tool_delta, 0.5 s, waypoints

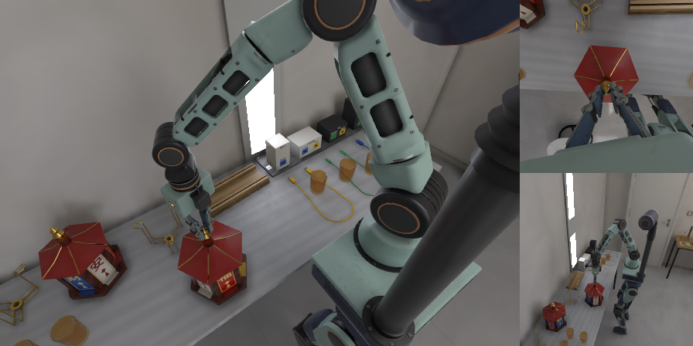R -186 606 404, 0 100 0, 62 0 78, 17. Base. Camera 873, -5 71 70, 100 7 0

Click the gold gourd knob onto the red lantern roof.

R499500520500500500483 B500500500
